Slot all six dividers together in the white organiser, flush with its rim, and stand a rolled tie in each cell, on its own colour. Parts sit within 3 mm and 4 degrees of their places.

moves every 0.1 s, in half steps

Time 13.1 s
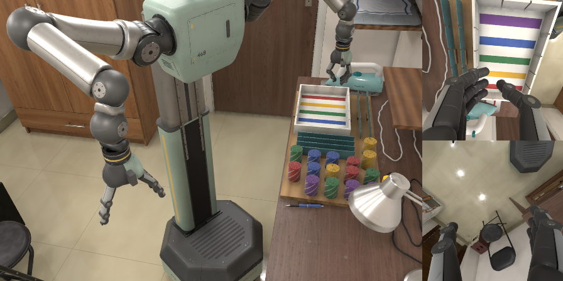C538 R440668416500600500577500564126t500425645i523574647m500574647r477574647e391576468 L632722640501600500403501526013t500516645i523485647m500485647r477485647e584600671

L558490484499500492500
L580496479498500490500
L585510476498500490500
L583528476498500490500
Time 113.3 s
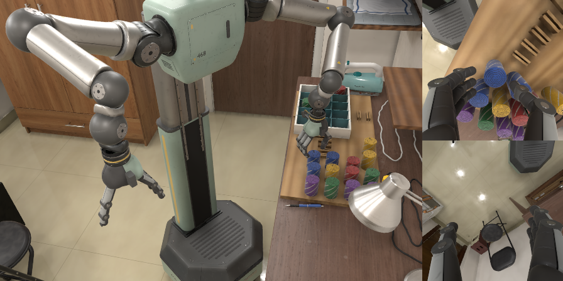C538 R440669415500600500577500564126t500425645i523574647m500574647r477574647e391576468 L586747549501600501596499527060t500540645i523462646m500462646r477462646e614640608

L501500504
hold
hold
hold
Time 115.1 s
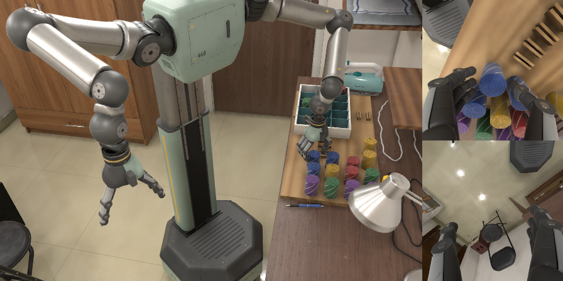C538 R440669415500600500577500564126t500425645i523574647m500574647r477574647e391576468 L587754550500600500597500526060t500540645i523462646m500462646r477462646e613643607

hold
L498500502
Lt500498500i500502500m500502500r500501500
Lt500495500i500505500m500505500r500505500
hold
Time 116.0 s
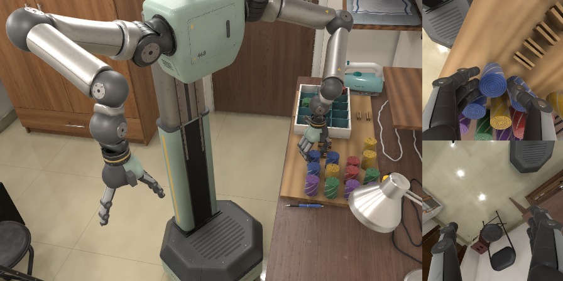C538 R440669415500600500577500564126t500425645i523574647m500574647r477574647e391576468 L587755550500600501597500526047t500534645i523469647m500469647r477469646e613643607

Lt500501500i500505500m500499500r500504500
Lt500501500i500505500r500504500
Li500505500r500504500
Li500505500m500501500r500504500
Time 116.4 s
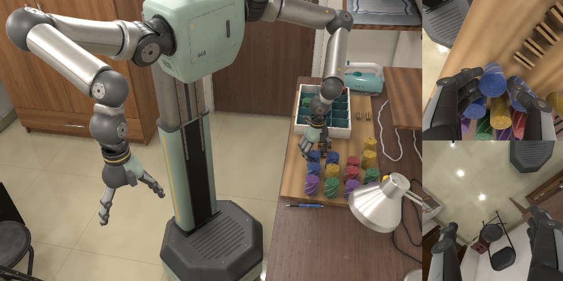C538 R440669415500600500577500564126t500425645i523574647m500574647r477574647e391576468 L587755550500600501597500526049t500534645i523475647m500468647r477473646e613643607

Li500505500r500504500
Li500505500m500501500r500504500
Li500505500r500504500
Li500501500r500504500
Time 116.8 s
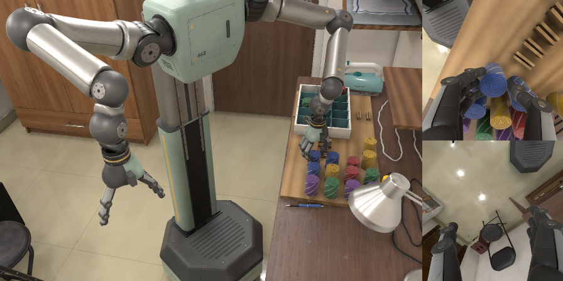C538 R440669415500600500577500564126t500425645i523574647m500574647r477574647e391576468 L587755550500600501597500526049t500535645i523480647m500468647r477478646e613643607

Li500499500r500504500
Lr500504500
Lt500494499i500504499m500503500r500501500
Lt500487498i500508498m500506499r500504499
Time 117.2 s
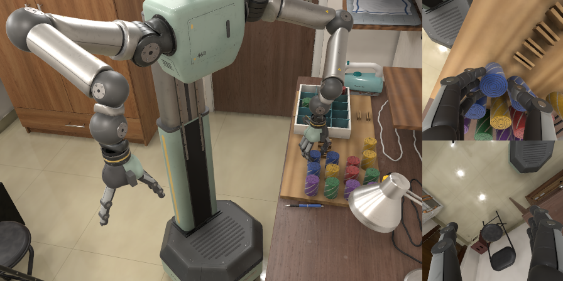C538 R440669415500600500577500564126t500425645i523574647m500574647r477574647e391576468 L587755550500600501597500526047t500534645i523480647m500470647r477479647e613643607

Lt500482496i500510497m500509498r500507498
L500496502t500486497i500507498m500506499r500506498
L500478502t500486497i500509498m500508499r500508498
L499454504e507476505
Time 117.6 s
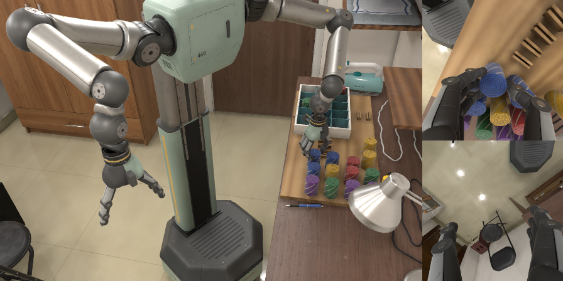C538 R440669415500600500577500564126t500425645i523574647m500574647r477574647e391576468 L587751550500600500597500526044t500532645i523481647m500470647r477480647e613642608

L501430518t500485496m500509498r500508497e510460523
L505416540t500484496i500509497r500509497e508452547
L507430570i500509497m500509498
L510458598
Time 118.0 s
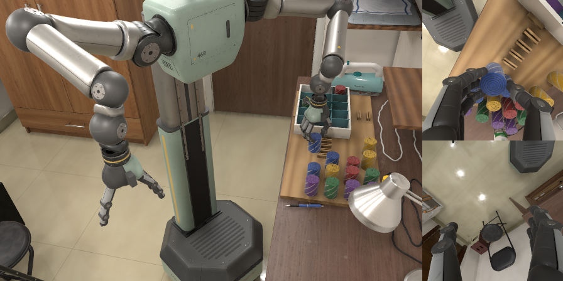C538 R440669415500600500577500564126t500425645i523574647m500574647r477574647e391576468 L588737561501600500597499526044t500532645i523482647m500471647r477481646e614633619

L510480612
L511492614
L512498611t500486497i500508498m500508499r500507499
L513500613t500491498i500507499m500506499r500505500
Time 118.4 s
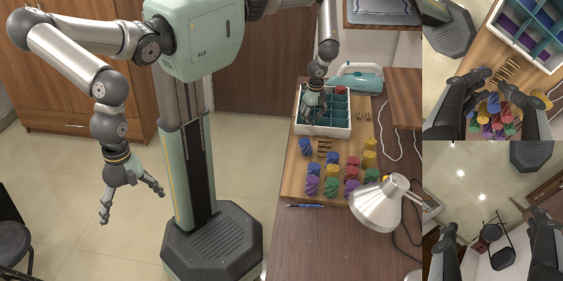C538 R440669416500600500577500564126t500425645i523574647m500574647r477574647e391576468 L591735585500600500597500526020t500517641i523491644m500480645r477489644e607625644

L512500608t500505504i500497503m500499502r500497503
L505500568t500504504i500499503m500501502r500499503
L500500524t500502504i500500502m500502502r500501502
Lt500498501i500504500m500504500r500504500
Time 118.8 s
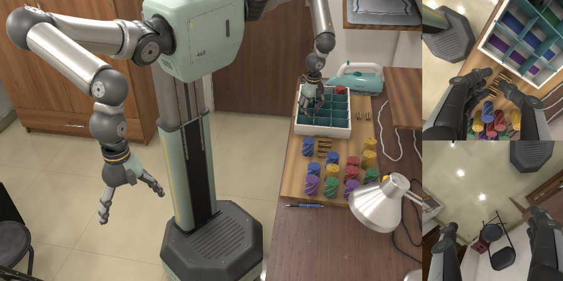C538 R440668416500600499577500564126t500425645i523574647m500574647r477574647e391576468 L592735597500600500597500526020t500519645i523491647m500481647r477489647e599619657

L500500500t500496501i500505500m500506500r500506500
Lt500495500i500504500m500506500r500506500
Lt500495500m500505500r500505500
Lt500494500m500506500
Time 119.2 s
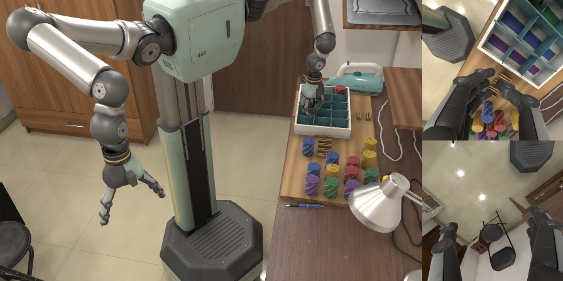C538 R440669415500600500577500564126t500425645i523574647m500574647r477574647e391576468 L592735597500600500597500526009t500514645i523496647m500487647r477495647e599619657

L498498500t500498500i500495500m500502500r500496500
L497494492t500502500i500490500m500498500r500490500
L494490479t500507500i500487500m500493500r500487500
L491490457t500510500i500487500m500490500r500487500
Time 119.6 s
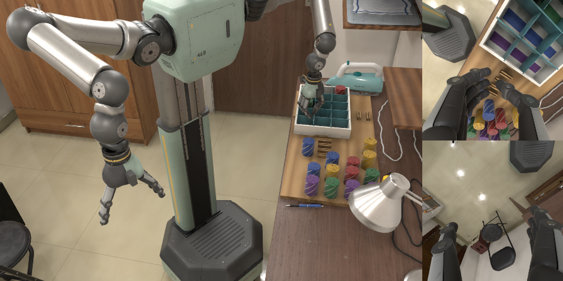C538 R440669416500600500577500564126t500425645i523574647m500574647r477574647e391576468 L591734594500600500597500526013t500516645i523486646m500486647r477486647e600620656

L485492432t500512500i500487500m500488500r500487500
L480502418t500513500i500487500m500488500r500488500
L480514418t500513500i500488500m500488500r500488500
L482536430t500513500i500488500m500488500r500488500
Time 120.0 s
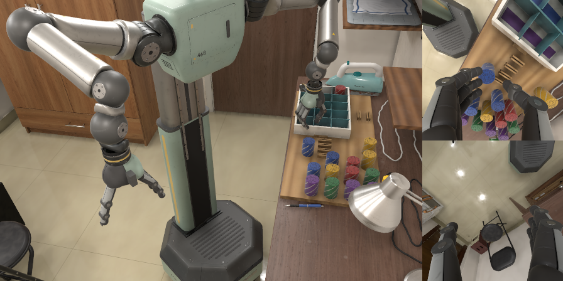C538 R440669415500600500577500564126t500425645i523574647m500574647r477574647e391576468 L588736576500600500597500526040t500530645i523472647m500472647r477472647e609627640

L486558452498500500500t500512500i500489500m500489500r500488500
L492558475r500492500
L497544492
L500524500
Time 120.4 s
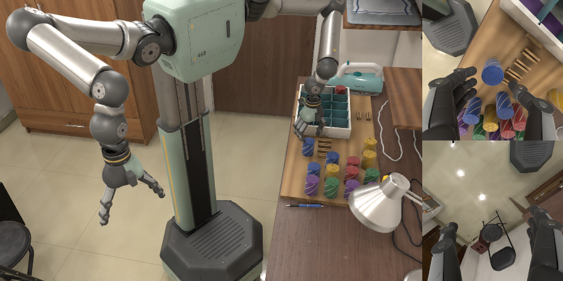C538 R440669415500600500577500564126t500425645i523574647m500574647r477574647e391576468 L586747571500600500597500526058t500539645i523463647m500463647r477463647e611635630

hold
Lm500499500
hold
hold
hold
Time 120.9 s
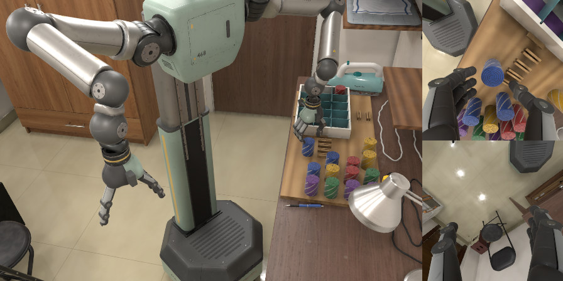C538 R440669415500600500577500564126t500425645i523574647m500574647r477574647e391576468 L586747571500600500597500526059t500539645i523463647m500462647r477462647e611636630

L498514502
L499528504e502508486
L499534504
L500530500
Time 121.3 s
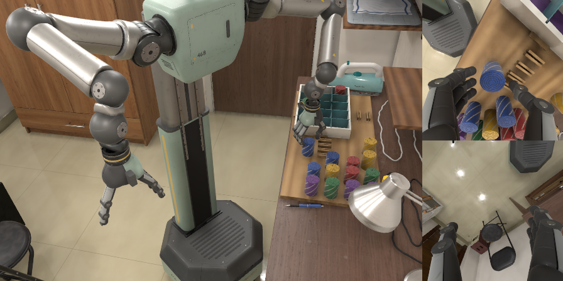C538 R440669416500600500577500564126t500425645i523574647m500574647r477574647e391576468 L586752571500600500597500526059t500539645i523463647m500462647r477462647e611637628

L498520502
L498508502
hold
hold
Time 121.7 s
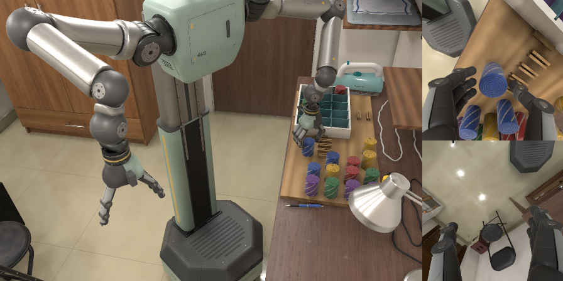C538 R440669415500600500577500564126t500425645i523574647m500574647r477574647e391576468 L586755571500600500597500526059t500539645i523463647m500462647r477462647e611639627

Lt500498500i500502500m500502500r500502500
Lt500495500i500505500m500505500r500505500
hold
Lt500495500i500505500m500505500r500505500
Lt500495500i500505500m500506500r500505500
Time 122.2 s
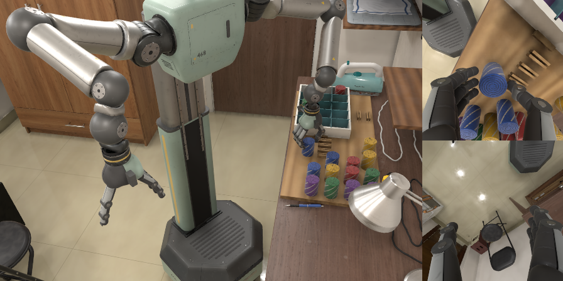C538 R440669415500600500577500564126t500425645i523574647m500574647r477574647e391576468 L586755571500600500597500526051t500535645i523467647m500467647r477467647e611638627

Lt500494500i500505500r500505500
Lt500498500i500505500m500506500r500505500
Li500505500m500501500r500506500
Lt500500499i500505500r500506500
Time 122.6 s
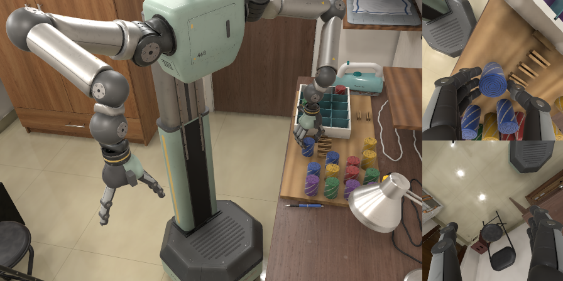C538 R440669415500600500577500564126t500425645i523574647m500574647r477574647e391576468 L586755571500600500597500526047t500534646i523473647m500469647r477473647e611638627

Li500505500r500506500
Li500505500m500501499r500506500
Li500505500r500506500
Li500505500r500506500
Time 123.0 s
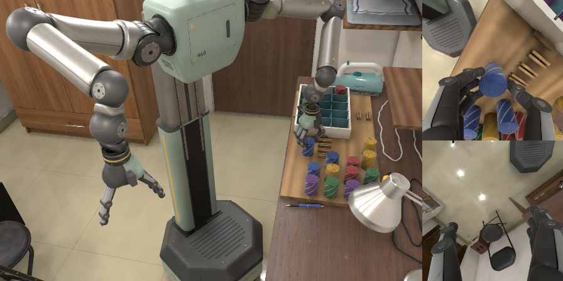C538 R440669415500600500577500564126t500425645i523574647m500574647r477574647e391576468 L586755571500600500597500526048t500534645i523478647m500469647r477479647e611638627

Li500505500r500501500
Lt500497500i500501500m500502500r500502499
Lt500490498i500503498m500505499r500505498
Lt500484496i500506497m500507498r500508497
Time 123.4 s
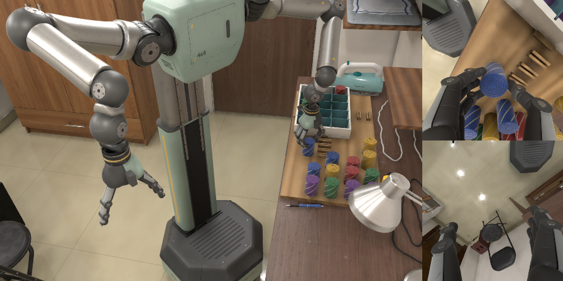C538 R440669415500600500577500564126t500425645i523574647m500574647r477574647e391576468 L586755571500600500597500526046t500534645i523480647m500470647r477481647e611638627

Lt500487497i500505498m500505499r500506498
L500496502i500505499m500506499r500507498
L500482502t500488498
L499462504i500506499m500507499
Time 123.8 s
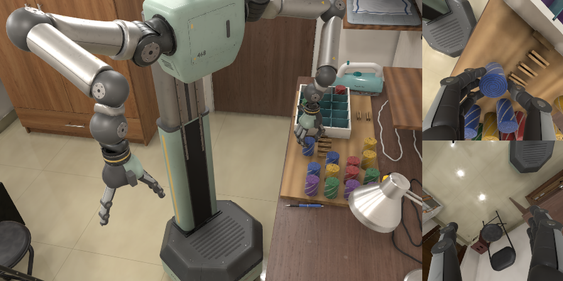C538 R440669415500600500577500564126t500425645i523574647m500574647r477574647e391576468 L586754571500600500597500526045t500533644i523480646m500470646r477481647e611638628

L500434512t500487497
L502416524i500506498
L507428554t500485497i500507498m500508499r500508498
L511452581t500483496i500508497m500509498r500509497
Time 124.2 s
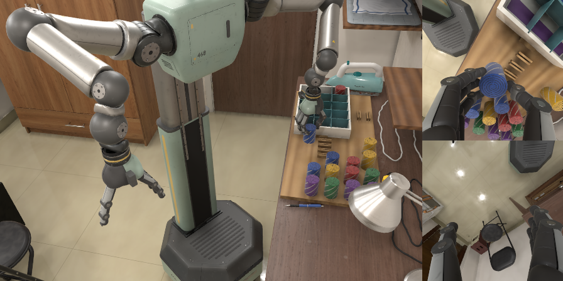C538 R440669415500600500577500564126t500425645i523574647m500574647r477574647e391576468 L587739577500600500597500526045t500533645i523480647m500470646r477481647e609629638

L514472599
L517488601t500484496
L517496603
L517500603
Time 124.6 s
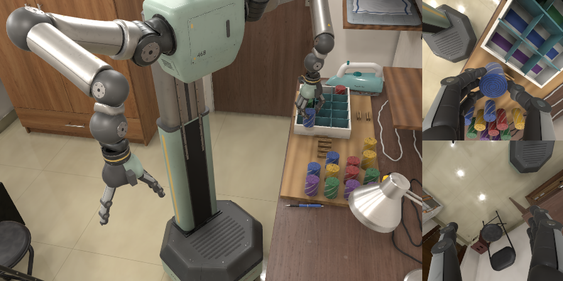C538 R440669416500600500577500564126t500425645i523574647m500574647r477574647e391576468 L591735599500600499597500526044t500533645i523480646m500471646r477481647e598618659

L515500601e442454564
L515500603e435458561
L515504601
L514510595
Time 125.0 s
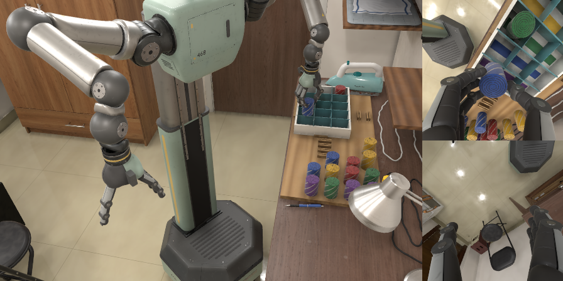C538 R440669416500600500577500564126t500425645i523574647m500574647r477574647e391576468 L594735620500600499597500526044t500533645i523480646m500471646r477481647e584609672

L510516571502500500500
L507518543
L503512518
L501504506
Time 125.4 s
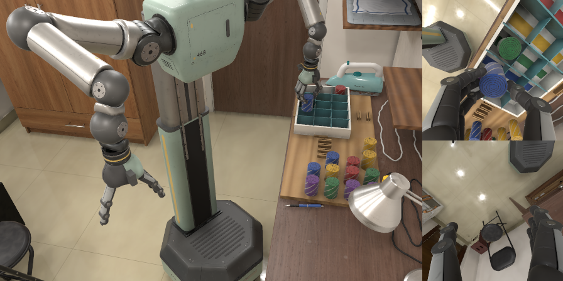C538 R440669416500600500577500564126t500425645i523574647m500574647r477574647e391576468 L596739631500600500597500526044t500533645i523480646m500471646r477481647e581606674

hold
hold
hold
hold
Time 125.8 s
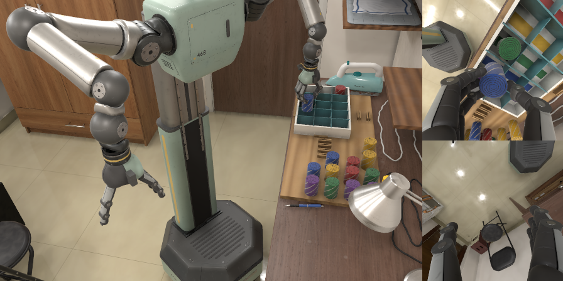C538 R440669416500600500577500564126t500425645i523574647m500574647r477574647e391576468 L596739631500600500597500526044t500533645i523480646m500471646r477481647e581606674

L498498500
L498498498
hold
hold
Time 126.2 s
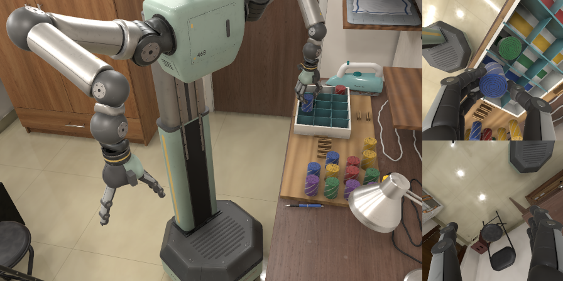C538 R440669416500600500577500564126t500425645i523574647m500574647r477574647e391576468 L596739631500600500597500526044t500533645i523480646m500471646r477481647e582606674

hold
L498516500
L498534498
L498552498
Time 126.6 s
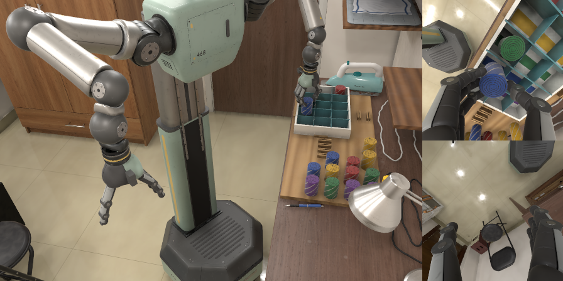C538 R440669416500600500577500564126t500425645i523574647m500574647r477574647e391576468 L596744630500600500597500526044t500533645i523480646m500471646r477481647e584608672

L498562500
L498550500
L498530502
L498514502
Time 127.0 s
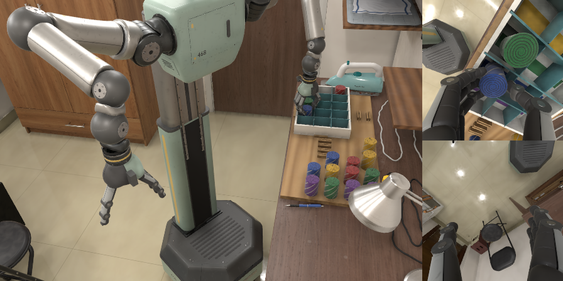C538 R440669416500600500577500564126t500425645i523574647m500574647r477574647e391576468 L596754630500600500597500526044t500533645i523480646m500471646r477481647e591614666

L498504500t500488497i500505498m500507498r500506498
Lt500496500i500502500m500502500r500502500
L498500500t500501500i500499500m500499500r500499500
hold
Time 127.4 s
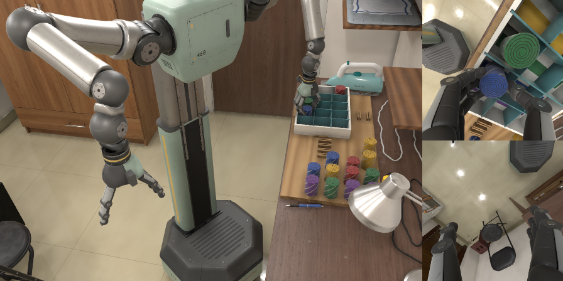C538 R440669416500600500577500564126t500425645i523574647m500574647r477574647e391576468 L595754630500600500597500526047t500534645i523480646m500470646r477480647e592615666

Li500499500m500499500r500499500
Lt500500499i500499500m500499500r500499500
Lt500502500i500496500m500497500r500496500
Lt500507500i500490500m500493500r500490500
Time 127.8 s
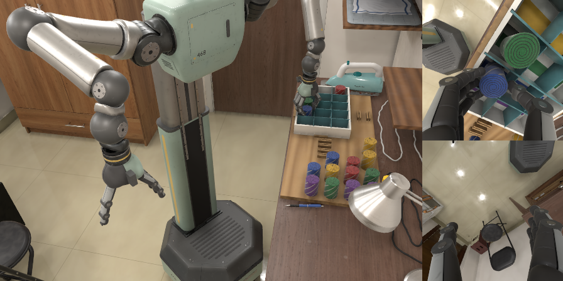C538 R440669416500600500577500564126t500425645i523574647m500574647r477574647e391576468 L595754630500600500597500526050t500536645i523477646m500468646r477478647e592615666

Lt500509500i500484500m500493500r500486500
Lt500506500i500487500m500496500r500487500
Lt500502500i500493500m500499500
Lt500498500m500501500r500496500
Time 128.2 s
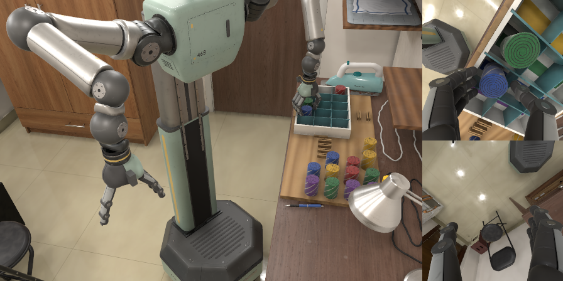C538 R440669416500600500577500564126t500425645i523574647m500574647r477574647e391576468 L595754630500600500597500526061t500542645i523464646m500463646r477465647e592615666

L498496502t500499500i500498500m500499500r500497500
L498480502t500498500
L499466494e479484520
L503468457e495502505
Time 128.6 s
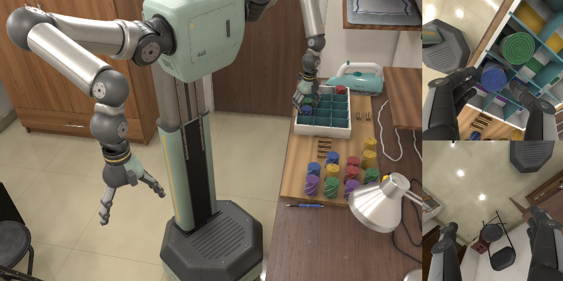C538 R440669416500600500577500564126t500425645i523574647m500574647r477574647e391576468 L595750629500600500596500526060t500540645i523463646m500462646r477463647e589613668

L509480417
L512490399
L511496393
L511498397
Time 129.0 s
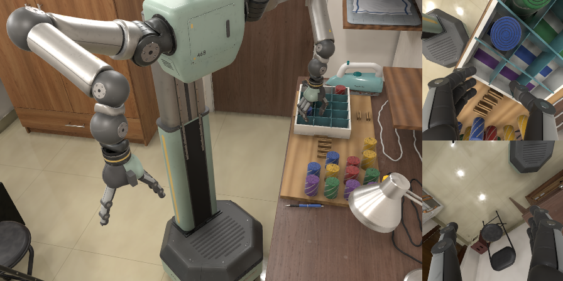C538 R440669415500600500577500564126t500425645i523574647m500574647r477574647e391576468 L598748607500600500597500526060t500540645i523463646m500462646r477463647e597619660

L510498399
L509498397
L509498397
L509498397498500500500
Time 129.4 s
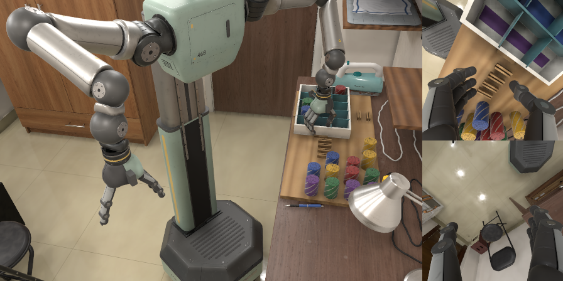C538 R440669416500600500577500564126t500425645i523574647m500574647r477574647e391576468 L600748584500600500597500526060t500540645i523463646m500462646r477462647e607627643

L509498397e534524413
L509498397e531522404
L511498397e525522403
L510498399e518520402
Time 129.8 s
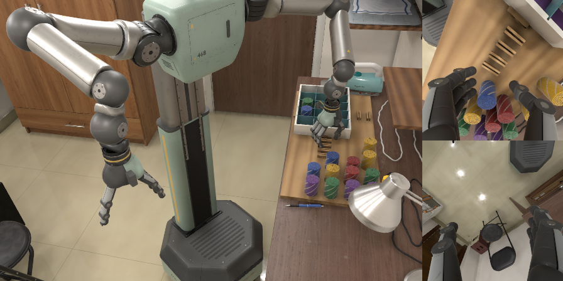C538 R440669415500600500577500564126t500425645i523574647m500574647r477574647e391576468 L603748561500600500597500526060t500540645i523463646m500462646r477462647e613632624

L508498403
L506498426
L504498449
L502498477
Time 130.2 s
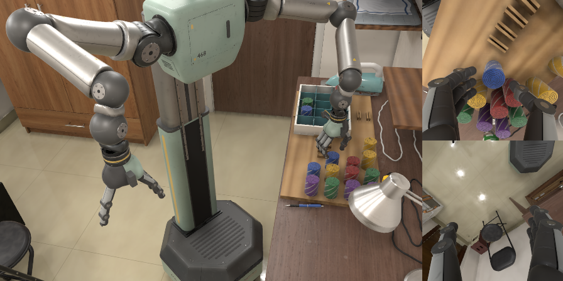C538 R440669415500600500577500564126t500425645i523574647m500574647r477574647e391576468 L604747546500600500597500526060t500540645i523463646m500462646r477462647e615635608

hold
hold
L500498502
hold
hold
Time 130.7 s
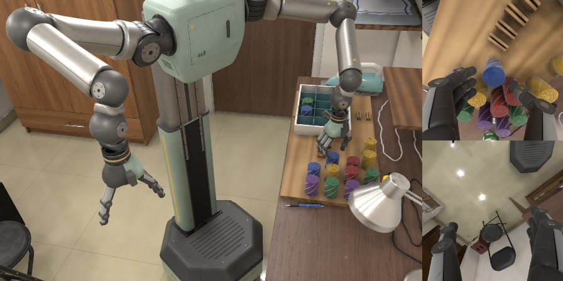C538 R440669416500600500577500564126t500425645i523574647m500574647r477574647e391576468 L604747546500600500597500526060t500540645i523463646m500462646r477462647e615635608

L501514504
L503528506
L501532504
L500528502
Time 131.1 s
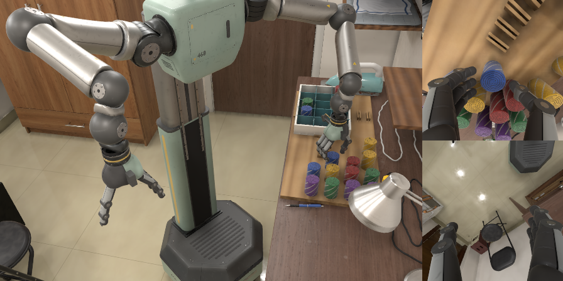C538 R440669415500600500577500564126t500425645i523574647m500574647r477574647e391576468 L605752546500600500597500526060t500540645i523463646m500462646r477462647e615638606

L500518502
L501508504
hold
hold
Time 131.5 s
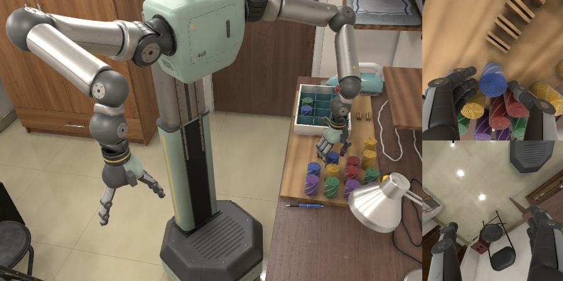C538 R440669415500600500577500564126t500425645i523574647m500574647r477574647e391576468 L605755546500600500597500526060t500540645i523463646m500462646r477463647e614639606

Lt500498500i500502500m500502500r500502500
Lt500495500i500505500m500505500r500505500
hold
Lt500495500i500505500m500505500r500505500
Lt500495500i500505500m500505500r500505500
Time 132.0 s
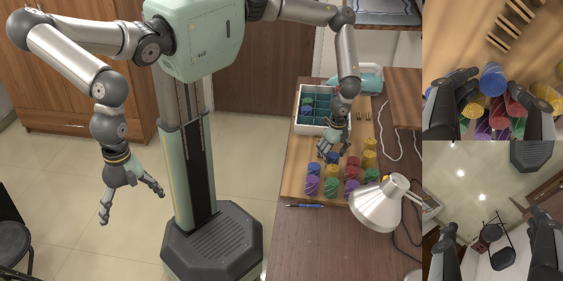C538 R440669415500600500577500564126t500425645i523574647m500574647r477574647e391576468 L605755546500600500597500526050t500535645i523468646m500467646r477467647e614639606

Lt500495500i500505500m500505500r500505500
Lt500495500i500505500m500505500r500505500
Lt500501500i500505500m500499500r500506500
Lt500501500i500505500r500506500
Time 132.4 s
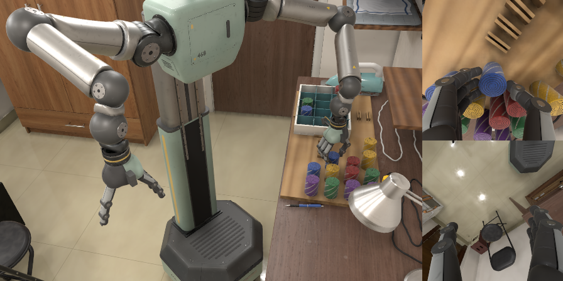C538 R440669415500600500577500564126t500425645i523574647m500574647r477574647e391576468 L605755546500600500597500526048t500534645i523473646m500468647r477474647e614639606

Li500505500r500506500
Li500505500r500506500
Li500505500r500506500
Li500505500r500506500
